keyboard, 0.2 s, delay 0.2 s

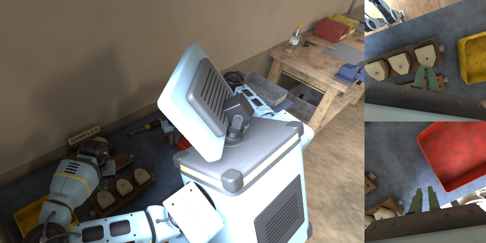R 24 875 805, 0 100 -1, 92 0 40, 15. L -239 866 548, 0 100 0, -98 0 -20, 7. Base. Camera 973, 5 68 73, 100 -7 0

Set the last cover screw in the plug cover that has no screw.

L> f1 s1 x7
